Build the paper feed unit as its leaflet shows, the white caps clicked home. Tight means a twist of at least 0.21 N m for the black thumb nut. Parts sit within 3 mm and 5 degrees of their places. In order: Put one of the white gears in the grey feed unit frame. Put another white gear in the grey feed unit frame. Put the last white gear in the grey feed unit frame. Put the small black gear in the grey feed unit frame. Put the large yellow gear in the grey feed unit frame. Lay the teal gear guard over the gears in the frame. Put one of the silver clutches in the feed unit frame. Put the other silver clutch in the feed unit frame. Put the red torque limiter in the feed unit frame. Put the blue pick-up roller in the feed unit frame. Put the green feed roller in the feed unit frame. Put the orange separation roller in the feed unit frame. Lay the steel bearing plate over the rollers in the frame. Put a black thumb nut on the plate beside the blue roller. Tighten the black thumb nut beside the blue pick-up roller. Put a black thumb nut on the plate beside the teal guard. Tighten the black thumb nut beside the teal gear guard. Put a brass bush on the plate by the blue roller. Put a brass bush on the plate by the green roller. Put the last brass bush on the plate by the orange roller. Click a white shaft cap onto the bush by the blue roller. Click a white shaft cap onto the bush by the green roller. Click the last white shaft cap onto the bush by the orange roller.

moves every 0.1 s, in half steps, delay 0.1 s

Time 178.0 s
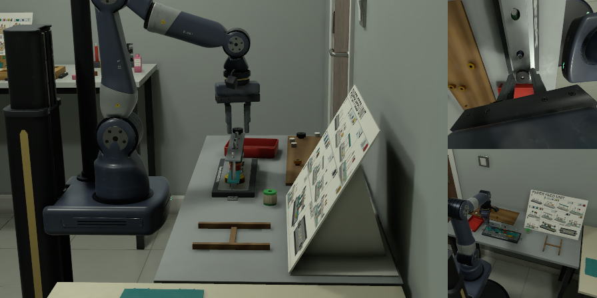C515 R509619722499600500402499480034e431527726

R498500499500390500500
R500500500500390500500
R500500500499394502500
R501498498500426500500
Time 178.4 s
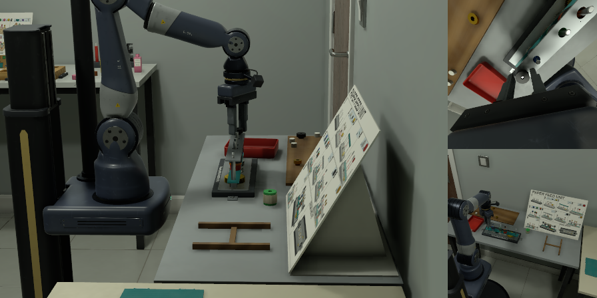C515 R509619722499600500448499414034e431527726

R499498497500470500500
R498500499
hold
hold
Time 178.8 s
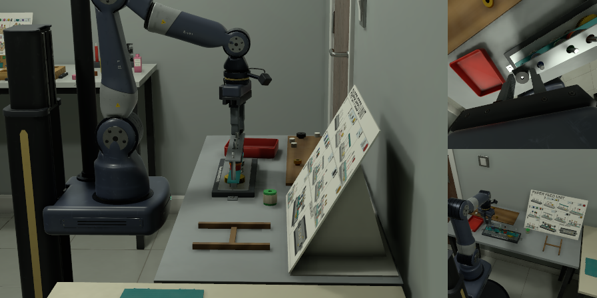C515 R509619722499600499469499405034e432527726

hold
R500498500500500500466
hold
hold
R500500500
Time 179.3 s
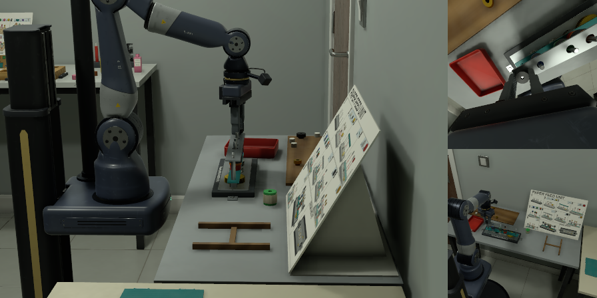C515 R509619721499600499469499405027e432527726

R500500500501518498500
R500500500501560498500
R500500500500594500500
R500500500500608500500
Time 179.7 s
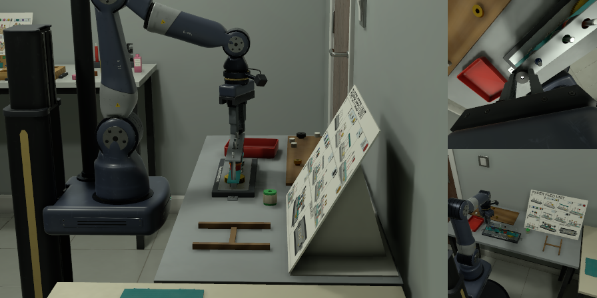C515 R509619722499600499443499418027e431527726

R500500500501610498500
R500500500501610498500
R500500500501610498500
R500500500501608498500
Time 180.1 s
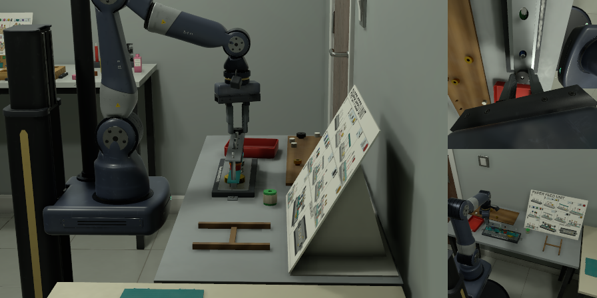C515 R509619722499600499401499486027e432527726

R500500500501608498500
R500500500501610498500
R500500500500610500500
R500500500498610499500
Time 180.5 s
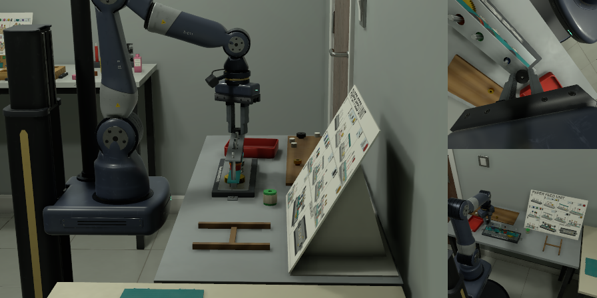C515 R509619722499600500422499563027e432527726

R500500500498610499500
R500500500501610498500
R500500500501610498500
R500500500500608500500
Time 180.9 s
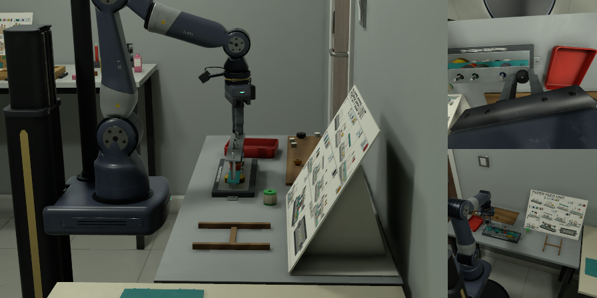C515 R509619722499600500494500600027e432527726

R500500500500610500500
R500500500500612500500
R500500500498610499500
R500500500498610499500
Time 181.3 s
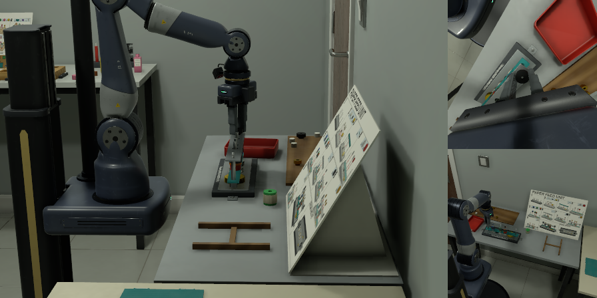C515 R509619721499600500568501573027e432527726

R500500500501610498500
R500500500501608498500
R500500500501610498500
R500500500501610498500
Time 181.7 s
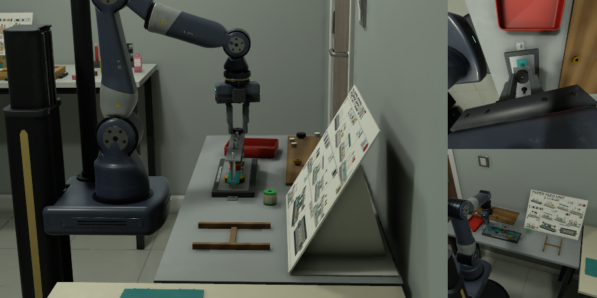C515 R509619721499600500600501500027e432527726

R500500500499610497500
R500500500498610499500
R500500500500610500500
R500500500501610498500
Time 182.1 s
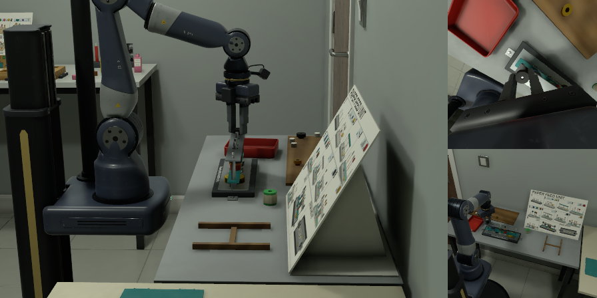C515 R509619721499600499567500426027e432527726

R500500500499592497500
R500500500500550500500
R500500500500514500500
R500500500500502500500
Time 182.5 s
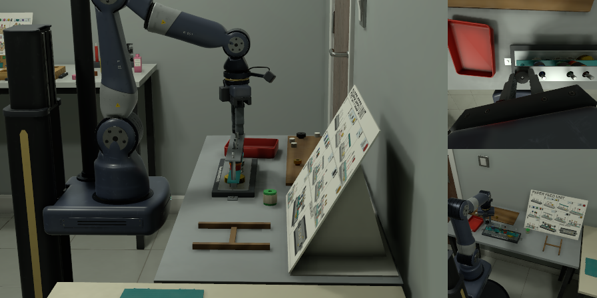C515 R509619721499600500521500402027e432527726

hold
hold
R500500500500500500510
R500500500500500500507
hold
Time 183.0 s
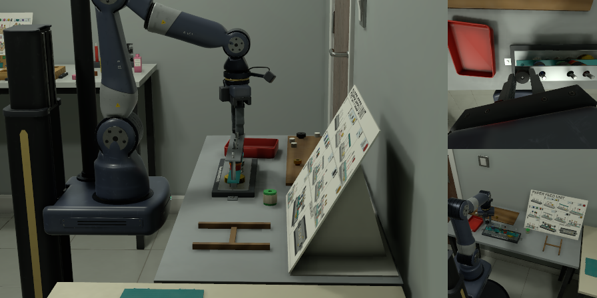C515 R509619722499600500520500402035e432527726

hold
R499498497500482500500
R499498497500440500500
R500500500500406500500
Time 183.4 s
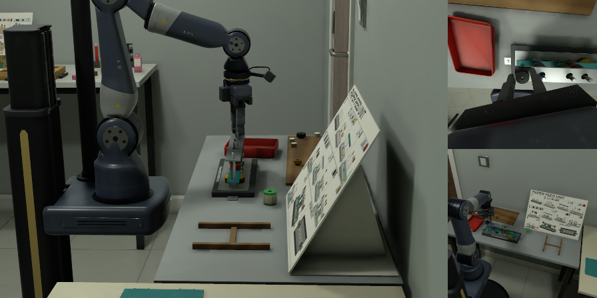C515 R509619721499600500531500405034e432527726

R500500500500392500500
R500500500500390500500
R498500499500390500500
R498500499500390500500
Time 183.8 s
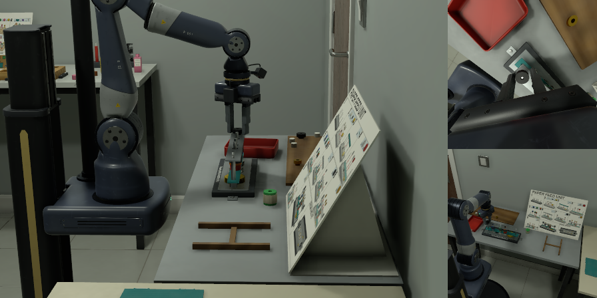C515 R509619722499600500590500456034e432527726

R500500500500390500500
R500500500499390502500
R501500498499390502500
R499498497500392500500
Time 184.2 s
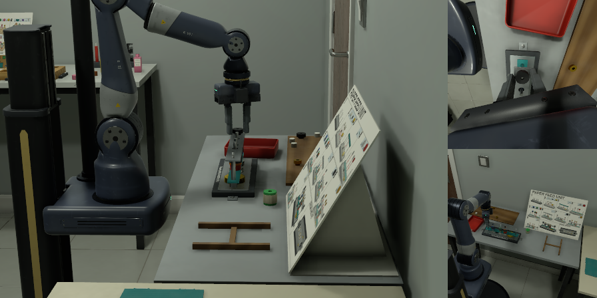C515 R509619722499600499593501536034e432527726

R498498499500390500500
R498500499499390502500
R500500500499390502500
R500500500502390501500
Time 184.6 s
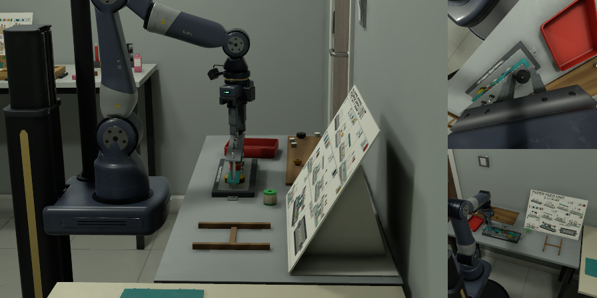C515 R509619721499600499537501593034e431527726

R500500500502392501500
R501500498500392500500
R500498500500390500500
R498498499500392500500
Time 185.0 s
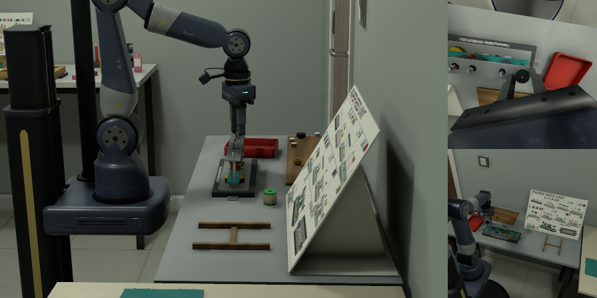C515 R509619722499600500457500590034e432527726

R498500499500390500500
R498500499499392502500
R500500500499390502500
R501500498500390500500
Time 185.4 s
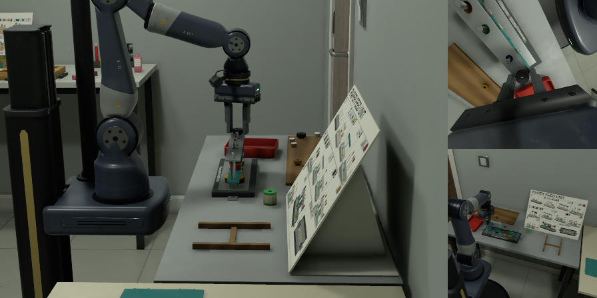C515 R509619722499600500405499531034e432527726

R501500498500390500500
R498500499500390500500
R498500499500390500500
R500498500500390500500
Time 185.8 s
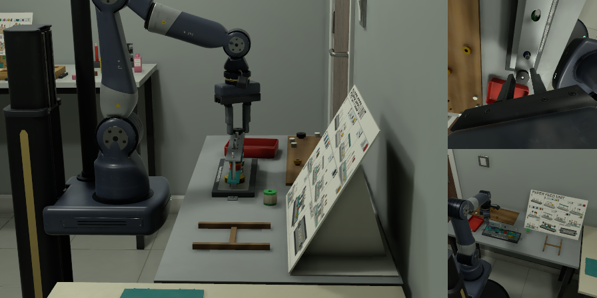C515 R509619721499600499413499451034e432527726

R500498500500390500500
R500500500500406500500
R498500499500448500500
hold
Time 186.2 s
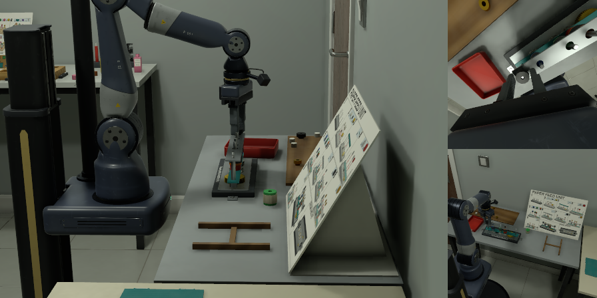C515 R509619722499600499467499406034e432527726

hold
R501500498500500500466
hold
hold
